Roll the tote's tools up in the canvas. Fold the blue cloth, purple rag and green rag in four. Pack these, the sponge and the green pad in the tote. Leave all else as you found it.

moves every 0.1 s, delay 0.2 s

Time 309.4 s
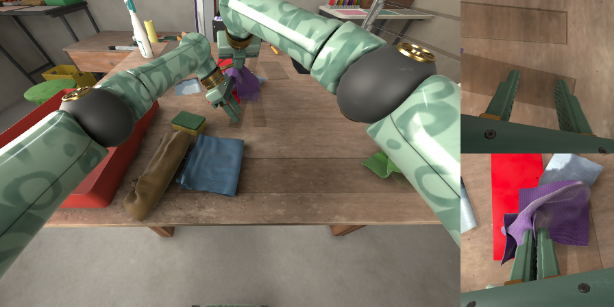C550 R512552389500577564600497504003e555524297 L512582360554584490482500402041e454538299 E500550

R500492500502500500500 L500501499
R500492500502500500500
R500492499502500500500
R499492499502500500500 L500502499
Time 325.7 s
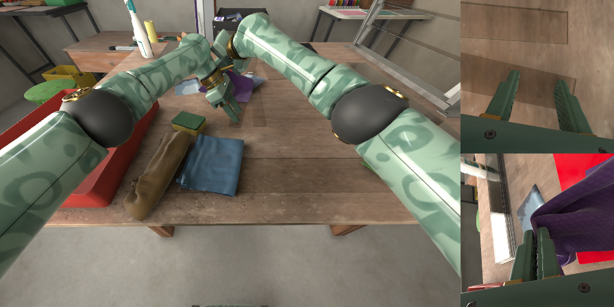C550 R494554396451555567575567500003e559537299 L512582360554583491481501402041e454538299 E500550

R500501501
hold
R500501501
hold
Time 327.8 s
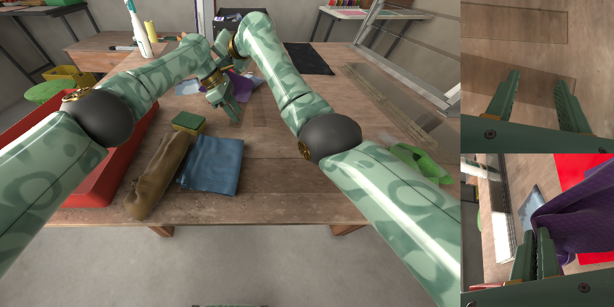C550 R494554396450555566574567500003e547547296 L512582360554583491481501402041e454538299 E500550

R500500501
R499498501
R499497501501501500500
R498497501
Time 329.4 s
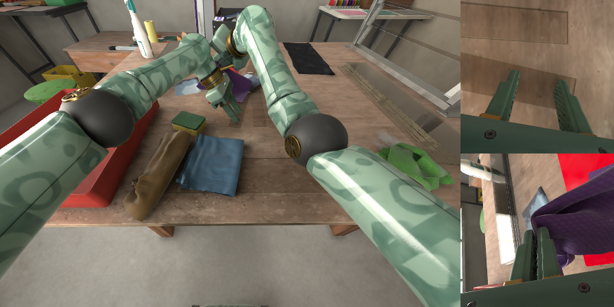C550 R493551396450554567574568501003e541546294 L512582360554583491481501402041e454538299 E500550

hold
hold
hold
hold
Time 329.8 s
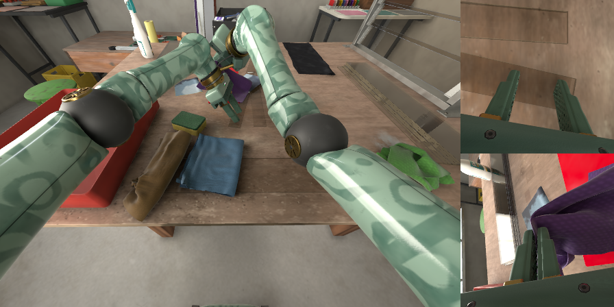C550 R493551396450554567574568501003e541546294 L512582360554583491481501402041e454538299 E500550

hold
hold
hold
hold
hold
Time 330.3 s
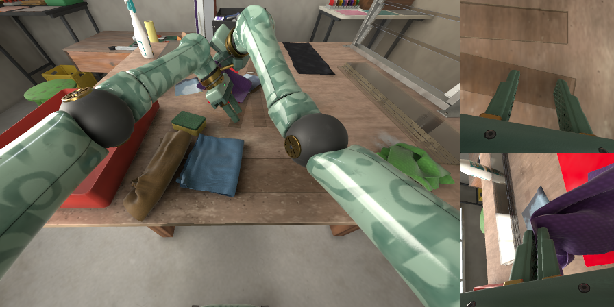C550 R493551396450554567574568501003e541546294 L512582360554583491481501402041e454538299 E500550

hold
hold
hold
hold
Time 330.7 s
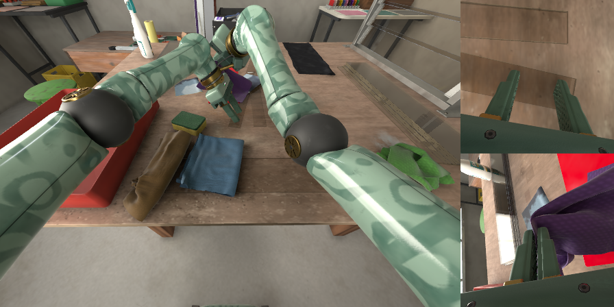C550 R493551396450554567574568501003e541546294 L512582360554583491481501402041e454538299 E500550

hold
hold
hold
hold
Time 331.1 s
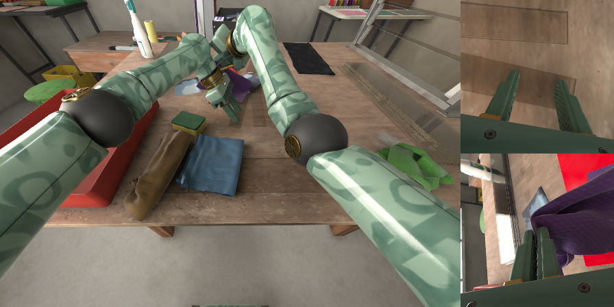C550 R493551396450554567574568501003e541546294 L512582360554583491481501402041e454538299 E500550

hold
R501498500500501499500
R502496500
R502495500501501498500
R503495500e505498502
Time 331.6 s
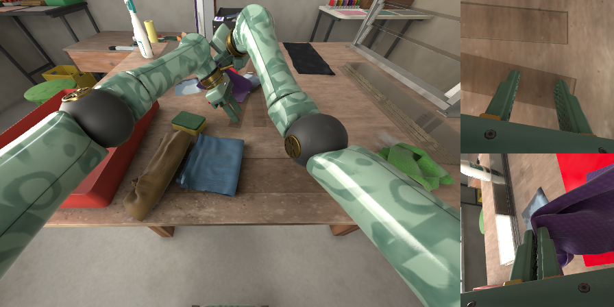C550 R493551396451555568574567500003e541546294 L512582360554583491481501402041e454538299 E500550

R503495500500500498500e505497502
R503495500501500498500e504497502
R502496500501500498500e502498501
R503495500501501498500e502498501 L500508498
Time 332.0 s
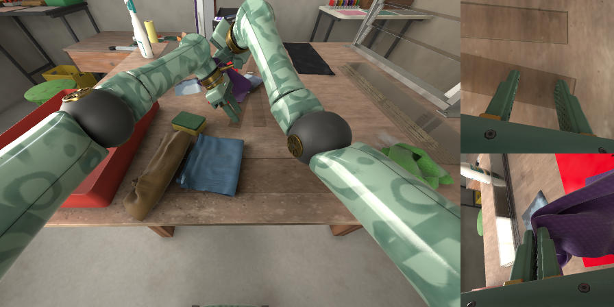C550 R494548396452555568576565500003e542545295 L512582360554583491482501402041e454538299 E500550

R503495500500501498500e502498501
R503495500500501498500e502498502
R503495500500500498500e503497501
R502494499501500498500e503497501 L500507499
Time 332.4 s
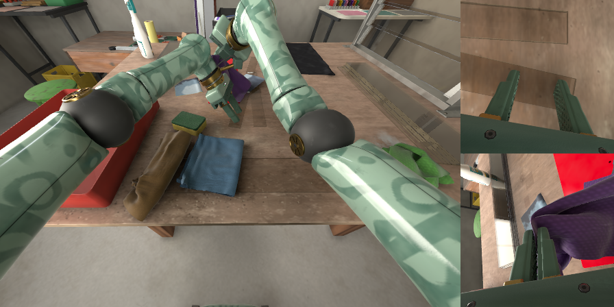C550 R495547396455556570578563500003e543544295 L512582360554583491482502402042e454538299 E500550

R502495499501500498500e502498501
R503496500501501498500
R503496501500501498500
R503495500500501498500
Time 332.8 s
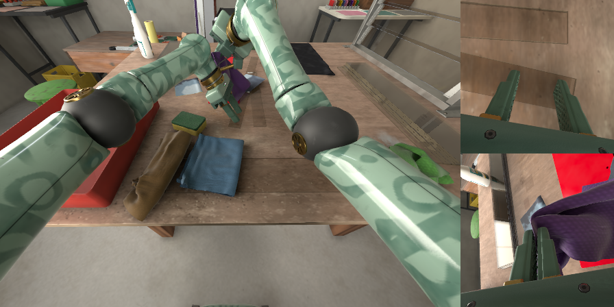C550 R496544396457557571580560500003e544543296 L512583361554583491482501402041e454538299 E500550

R503494499501500498500
R502495499501500498500
R502495500501501498500
R502495500501501498500
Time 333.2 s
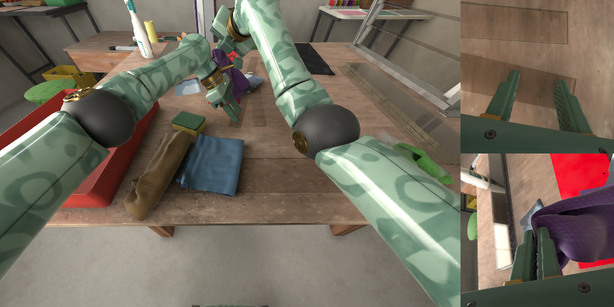C550 R497542395459557571581558500003e544543296 L512583361554583491481501402041e454538299 E500550

R503495500
R503495500500500498500
R502494500501501498500
R502494499502501498500
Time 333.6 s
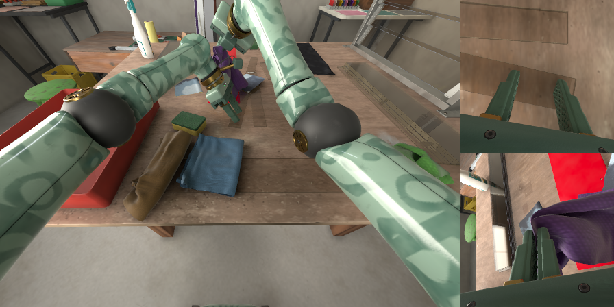C550 R498540395461557572583556500003e544542296 L512583361554583491481501402041e454538299 E500550

R502495499502501498500
R503495500502501497500
R502495500502501497500
R502495499501501497500
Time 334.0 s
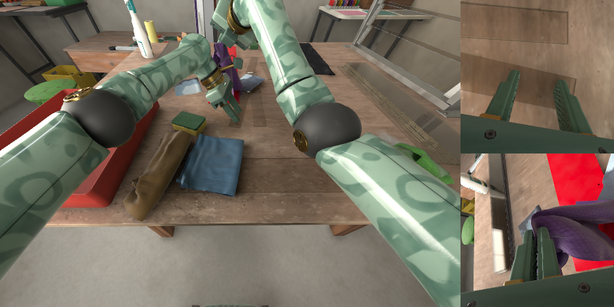C550 R499537395464557574585553500003e544542296 L512583361554583491481501402041e454538299 E500550

R502495499501501498500
R502494500502501498500
R503495500502501498500
R503495500502500498500
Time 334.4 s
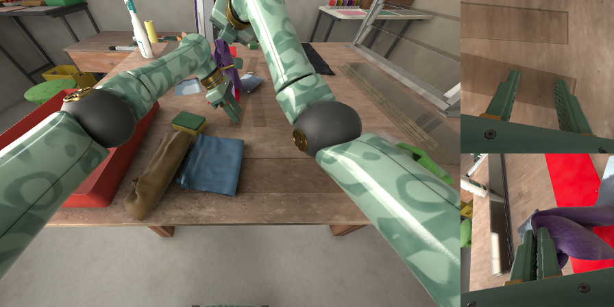C550 R500535394467556576586550500003e544541296 L512583361554583491481501402041e455538299 E500550

R502495499501500498500
R502495499501501498500
R501494499502501498500
R502495500502501498500
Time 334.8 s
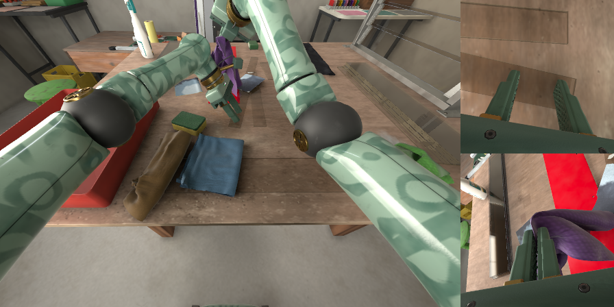C550 R501532394469555577588547501003e544541296 L512583361554583491481501402041e454538299 E500550

R502495500502501497500
R502495499
R502495499501500498500
R502495500501501498500
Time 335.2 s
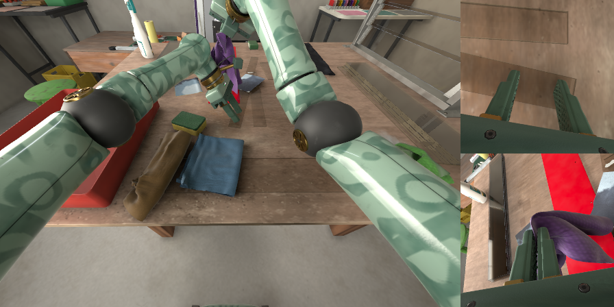C550 R502530393473554580590544501003e544541296 L512583361554583491481501402041e455538299 E500550

R502495500502501498500
R502495499502501498500
R503495499502501498500
R502495499501501498500
